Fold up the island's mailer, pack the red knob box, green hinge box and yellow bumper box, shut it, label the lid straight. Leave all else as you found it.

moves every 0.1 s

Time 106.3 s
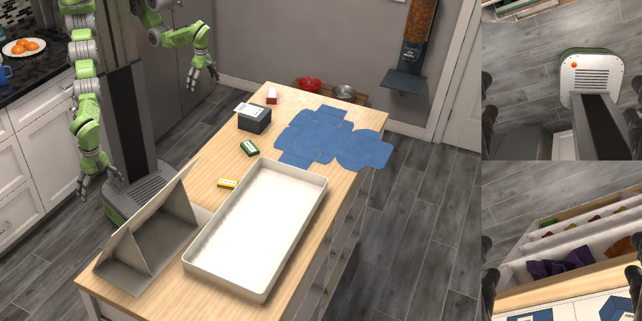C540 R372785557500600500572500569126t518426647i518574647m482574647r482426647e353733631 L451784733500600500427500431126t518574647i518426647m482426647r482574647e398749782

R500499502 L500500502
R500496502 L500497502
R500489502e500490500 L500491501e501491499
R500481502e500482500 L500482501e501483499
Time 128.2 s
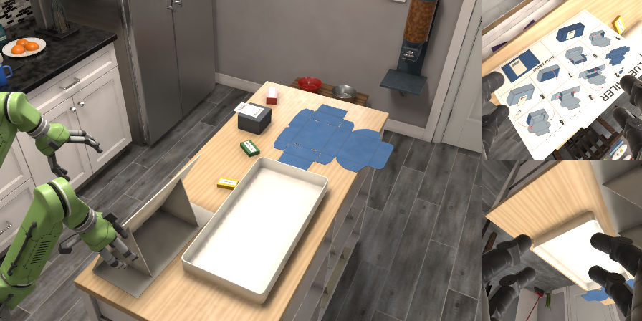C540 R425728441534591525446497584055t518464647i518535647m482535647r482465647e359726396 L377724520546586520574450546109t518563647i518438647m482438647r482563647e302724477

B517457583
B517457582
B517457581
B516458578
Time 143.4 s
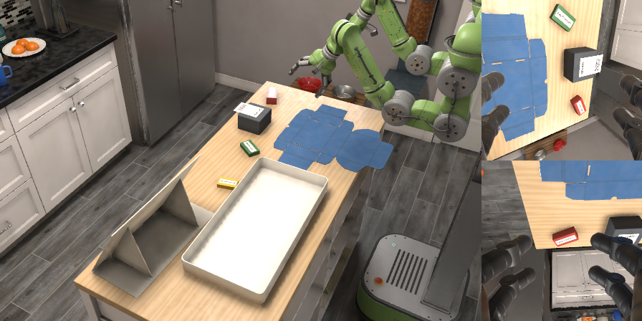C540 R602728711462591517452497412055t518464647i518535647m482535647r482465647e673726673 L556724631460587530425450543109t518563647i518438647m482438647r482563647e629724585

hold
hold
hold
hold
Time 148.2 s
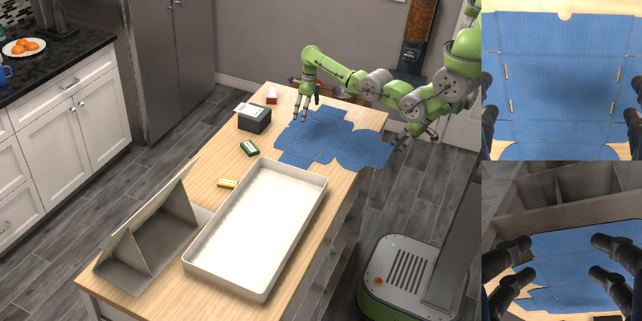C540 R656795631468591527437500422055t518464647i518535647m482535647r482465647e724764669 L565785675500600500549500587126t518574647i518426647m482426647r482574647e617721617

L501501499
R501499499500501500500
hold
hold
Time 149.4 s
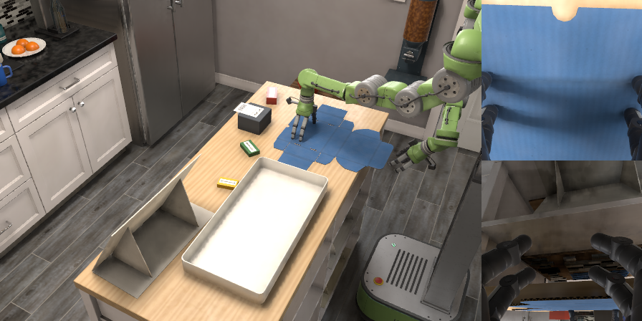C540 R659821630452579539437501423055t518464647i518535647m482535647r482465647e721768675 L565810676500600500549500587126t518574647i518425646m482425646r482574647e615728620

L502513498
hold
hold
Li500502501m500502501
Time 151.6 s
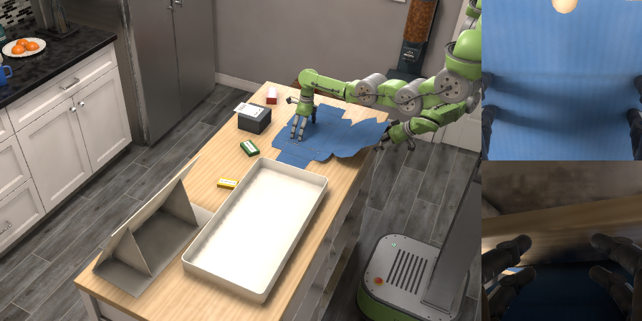C540 R636801644446571545436500423055t518464647i518535647m482536647r482465647e726768666 L564810676499600501549500587126t519576646i518425646m482424646r482576646e614727621

R464488523 Lm500510504
R465493523 Lt499496502i500506503r500494503
R467499521 Lr500493503
R469504519 Lm500511504
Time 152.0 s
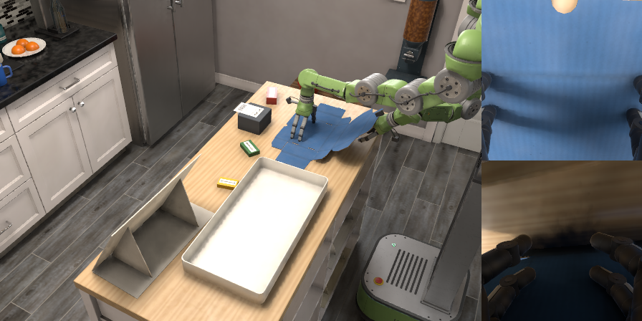C540 R622798653446571546436500423055t518464647i518535647m482537647r482465647e722769659 L564810676499600501549500587126t519575646i518425646m482424646r482576646e614727621

R472507518m500499500 Lt499495502i500507503r500493503
R475508519 Lm500512505
R482508521 Lr500492503
R489507523500498500500
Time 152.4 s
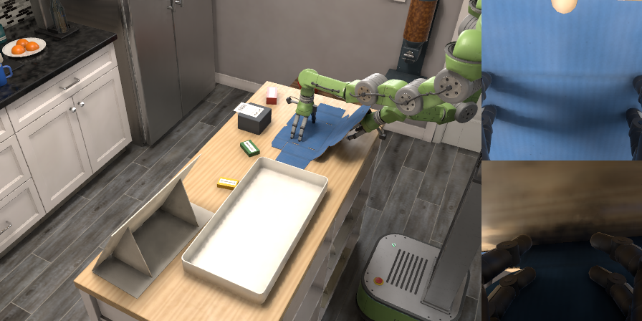C540 R612801661446571546436500423055t518464647i518535647m482536646r482465647e718770655 L564810676499600501549500587126t519575646i518425647m482424646r482576646e614727621

R494506524 Lm500513504
R496505524499498500500 Lt499495501r500491503
R492502521499497500500 Li500508502
R485497517500496501500 Lm500514504
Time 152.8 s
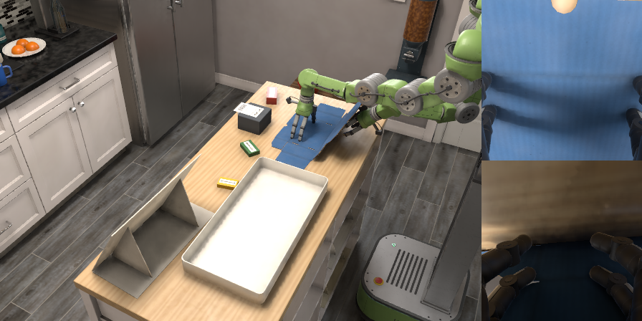C540 R610803670444571543440500420055t518464647i518535647m482537646r482465647e720770654 L564810676499600501549500587126t518575646i518425647m482424646r482576646e614727621

R479494513500495501500 Lt499494502r500490503
R476496510500495500500
R474499505500495500500 Li500508503m500515505r500489504
R473502500500496500500m500501501
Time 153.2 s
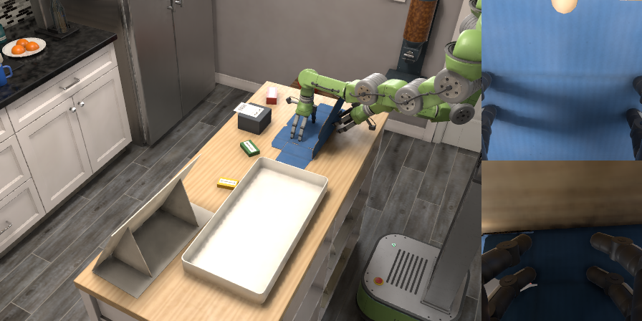C540 R602801673441571538446500416055t518464647i518535647m482531645r482465647e714771653 L564810676499600501549500587126t518575646i518425646m482424646r482576645e614727621

R474504495500497500500m500505502 Lr500489504
R475505492499497499500m500510503 Lt500494503m500516506
R479507494496498494500m500513503 Lr500488505
R484507500493499488500m500513503 Lt500494503i500509504m500517506
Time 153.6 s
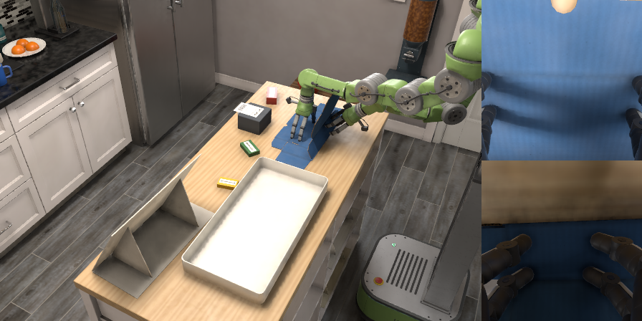C540 R594803671441573535449500414055t518464647i518535647m482530646r482462647e706770653 L564810677499600501549499587126t518574647i518425646m482424646r482575646e614727621

R487506503491499484500m500513502
R489506504490499482500m500513502r500502500 Lt500494502m500517505r500488504
R492505502492500486500m500513502 Lm500518505
Rm500511501 Li500509503
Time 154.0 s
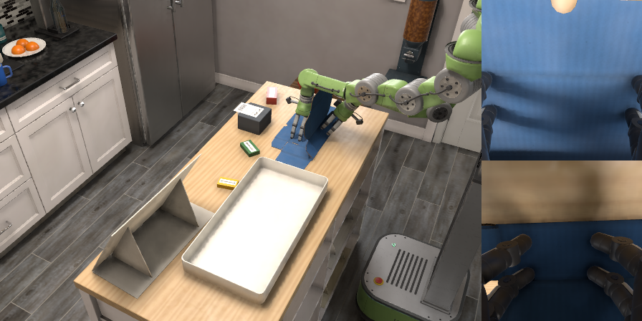C540 R591804672457587524450500413055t518464647i518535647m482534647r482463647e692768654 L564810677499600501549499587126t518574647i518426647m482425646r482575646e614727621

R498505499501500501500m500512501 Lr500487504
R501504498505500507500 Lm500518506
R504503496507500511500m500511501r500502500
R505501495508500513500r500501500 Lm500519506
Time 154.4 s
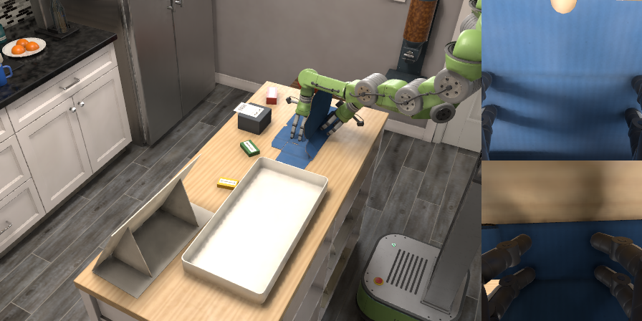C540 R592804672450581529450500413055t518464647i518535647m482544647r482464647e698769653 L564810677499600501549499587126t518574647i518425647m482425646r482575646e614727621

R509498497507501513500m500497500
R514496502506502510500m500492500r500499500 Lr500487504
R520496506504503505500m500491499
R524496507501505502500 Li500509503m500519506
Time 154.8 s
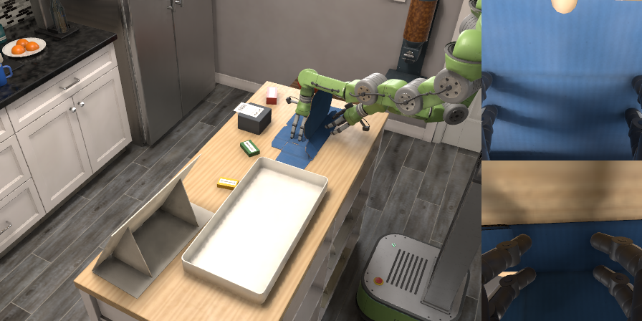C540 R597802672440571537448500415055t518464647i518535647m482539647r482464647e710771653 L564810677499600501549500587126t518574647i518426647m482425646r482575646e614727621

R526497501500506500500
R526498492500507500500 Lt500493502m500520506r500486505
R524499484499508499500 L504508494
R521499480499508498500 L504493494
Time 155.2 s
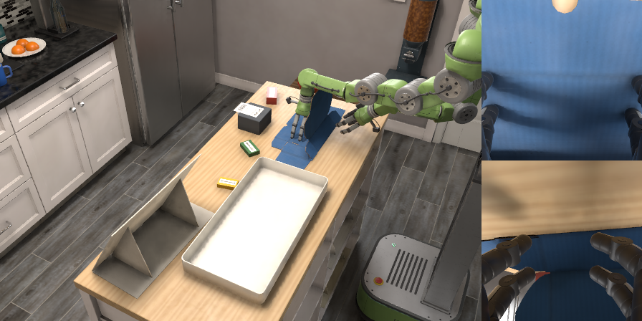C540 R609800670443571542440499420055t518464647i518535647m482536647r482464647e719770654 L564810676499600501549500587126t519572647i518428648m482428648r482573647e614727621

R514499483499506499500 L502478494m500516504
R507499490 L500466496t500502500i500498500m500505501r500497501
L501469496t500505498i500493497m500488496r500508497
L502484497t500505498i500493497m500484495r500511496
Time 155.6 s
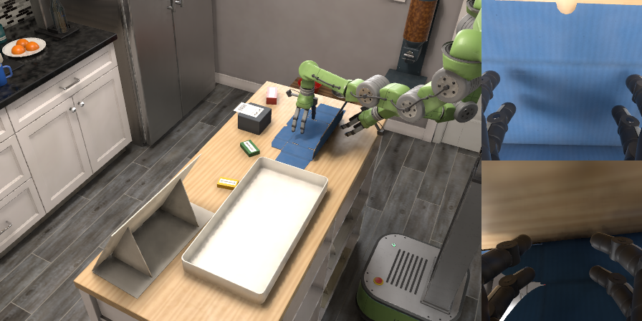C540 R612800666446572544436499423055t518464647i518535647m482536647r482464647e720770655 L564799675500600501549500587123t518570648i518431649m482441651r482564650e616727618

L502496498t500504499i500495498m500486496
Lm500492497r500506498
R500500500 Lt500501500m500496499
hold
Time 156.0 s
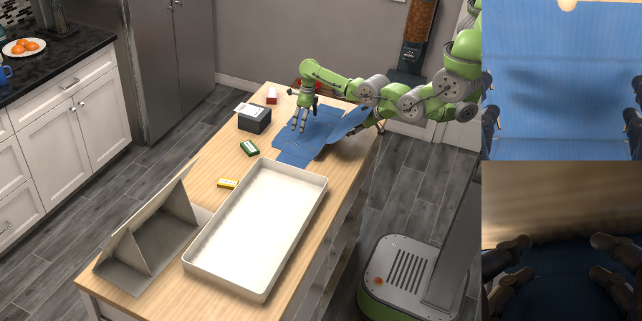C540 R612800665446572544436499423055t518464647i518535647m482536647r482464647e720770655 L564798675500600500549500587126t518574647i518426647m482427647r482574647e616726618

hold
hold
hold
R502500498
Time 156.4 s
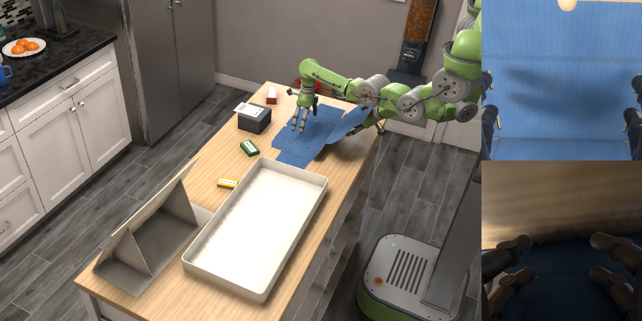C540 R612800665446572544436499423055t518464647i518535647m482536647r482464647e720770655 L564798675500600500549500587126t518574647i518426647m482426647r482574647e616726618

R503500497
L501500499
hold
hold
hold
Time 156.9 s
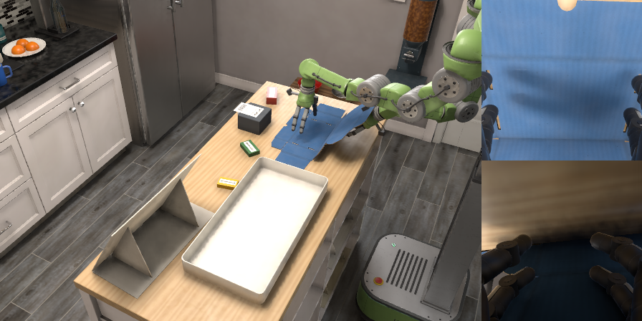C540 R613800665446572544436499423055t518464647i518535647m482536647r482464647e720770655 L564798675500600500549500587126t518574647i518426647m482426647r482574647e616726618

R513501519501498495500
R525502538502496490500
R530502545502494487500
R528500542502493488500 L502499499
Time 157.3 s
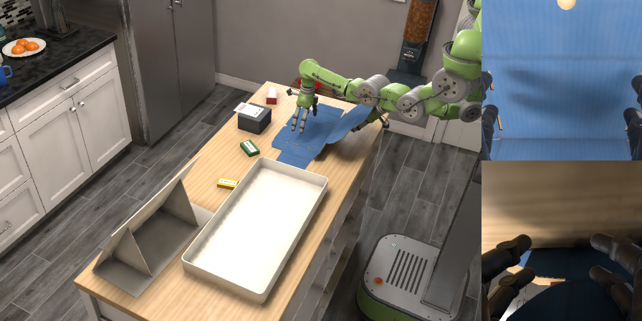C540 R621801677453577543440508420055t518464647i518535647m482536647r482464647e726769654 L564799675500600500549500587126t518574647i518426647m482426647r482574647e616727618

R522497537501489490500
R517496532500486491500
R514494528499483491500
R512493526499483491500 L502502498
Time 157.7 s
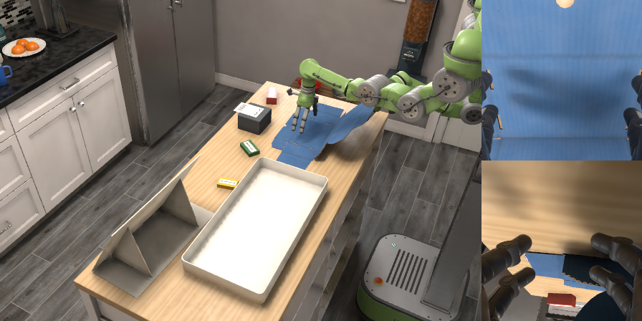C540 R629800691456583533459514410055t518464647i518535647m482536647r482464647e727768648 L565798675500600500549500587126t518574647i518426647m482426647r482574647e616727618

R511493526499483492500 L511516493
R511494526499482492500 L521529488
R512493526498482491500 L528527484
R509491524498482491500 L528513483
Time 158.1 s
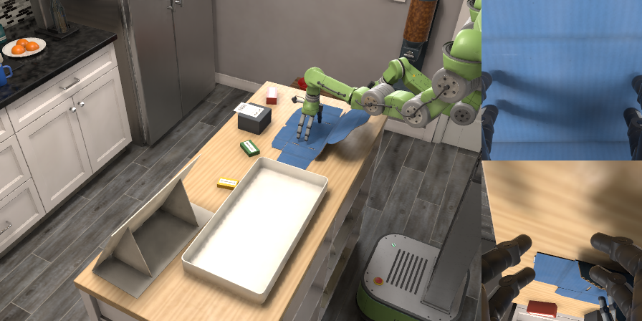C540 R633797702459589520485515402055t518464647i518535647m482536647r482464647e718768647 L571807671500600500549500587126t518574647i518426647m482426647r482574647e622735613

R497486520499482492500 L529505482
R484481516500482493500 L529501483
R476478513499482493500 L525500487
R474477512499482494500 L522500490
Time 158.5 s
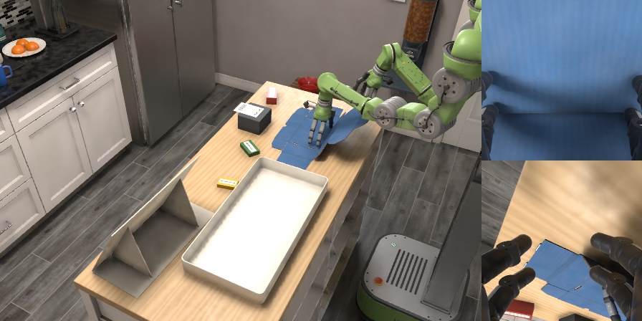C540 R629791709465593508512513402055t518464647i518535647m482536647r482464647e704766659 L583808665500600501549500587126t518574647i518426647m482426647r482574647e632742604

R474477512499482494500 L521500491
R475477511499482494500 L522500490
R477478508499482494500 L522500490
R479481504499482495500 L522500491
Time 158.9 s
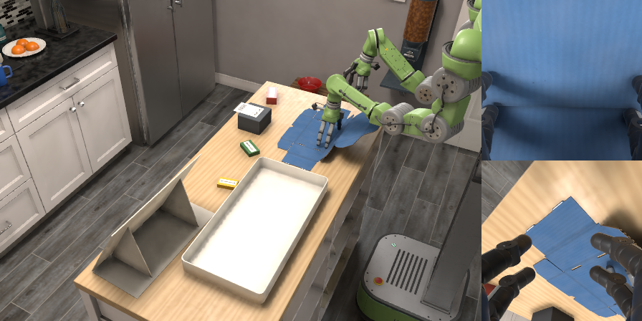C540 R618782714472596498538509408055t518464647i518535647m482536647r482464647e688758671 L591808661500600501549500587126t518574647i518426647m482426647r482574647e638745599

R480485499498482495500 L522500490
R481488493498482494500 L521500490
R483491487498482494500 L521500491
R485495483497482494500 L521500491
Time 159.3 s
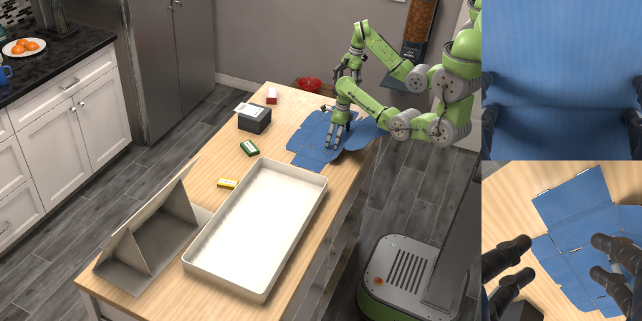C540 R610777711482598489561502421055t518464647i518535647m482536647r482464647e678748677 L600808658500600500549500587126t518574647i518426647m482426647r482574647e644747593

R485498479497482493500 L521500490
R485500477497483493500 L520500491
R481504476497485493500 L513499494e506498494
R477510475497487493500 L505496497500501500500
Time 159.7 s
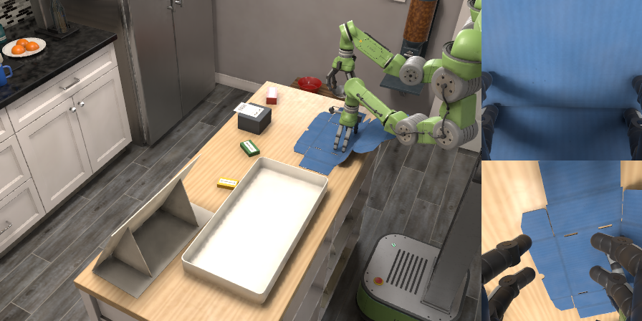C540 R604778702497598481578491438055t518464647i518535647m482536647r482464647e669739677 L608808655500600500549500587126t518574647i518426647m482426647r482574647e648748589

R470518475498490492500 L502479499502501503500
R465525475498493492500 L503460498503500507500t500497500i500503500m500503500r500497500
R462527474498494492500 L506450496504500508500t500491500i500508500m500509500r500491500
R464526475499495492500 L510451493505500508500t500488500i500512500m500512500r500488500
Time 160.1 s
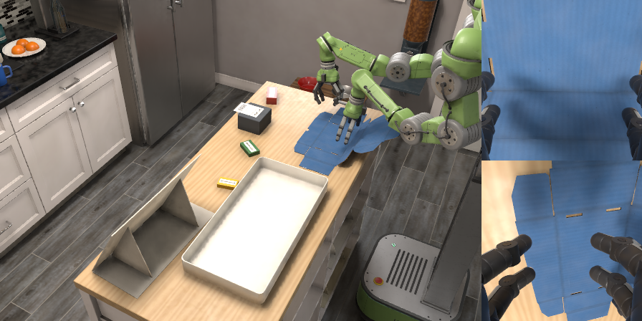C540 R590787692512597478583478449055t518464647i518535647m482536647r482464647e653735677 L608795654492600505550500587125t518570647i518430647m482430647r482570647e652745585

R476517483 L518456489506500510500t500490500i500511500m500511500r500489500
R491506493500500500500 L526460485507500512500t500492500i500511500m500510500r500489500
L533464482507500514500t500494500i500511500m500511500r500489500
L538468480507500514500t500495500i500511500m500511500r500489500e517504462
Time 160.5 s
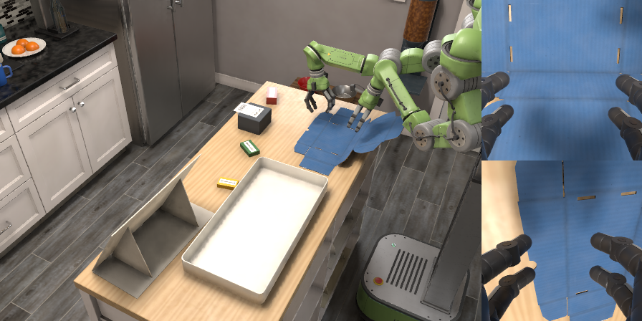C540 R583792688518596478583473452055t518464647i518535647m482536647r482464647e646731676 L617778649476596515550499587098t518558647i518444647m482444647r482556647e660743572

L541482477504500509500t500494500i500511500m500511500r500489500
L540497476502500504500t500493500i500511500m500511500r500489500
L526503484t500492500i500511500m500511500r500489500
Lt500492500i500510500m500510500r500490500
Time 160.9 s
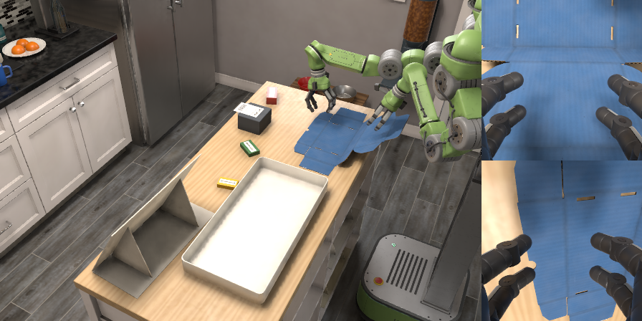C540 R584792688517596478583474451055t518464647i518535647m482536647r482464647e646732676 L632774640467592520550499587077t518550647i518457647m482457647r482543647e663745557

L502500499t500492500i500505500m500505500r500495500
Lt500491500i500504500m500504500r500496500
Lt500492500
L502500499t500499499i500506499m500507499r500494499
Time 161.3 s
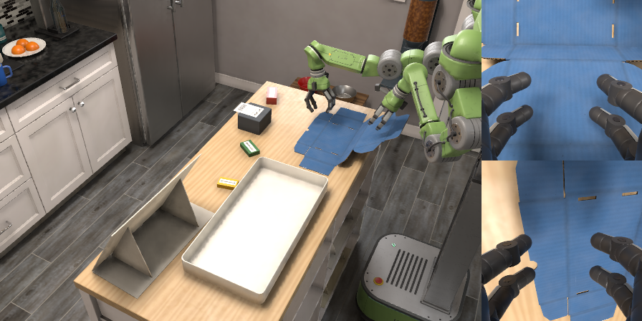C540 R584792688517596478583474451055t518464647i518535647m482536647r482464647e646732676 L632774640467593519550499587060t518539647i518463647m482463647r482537647e663745557

L502501499t500492499i500516497m500517497r500484497
R502498500 L502501500t500498500i500502500m500502500r500498500
Lt500498500i500495500m500495500r500505500
Li500491501r500509501
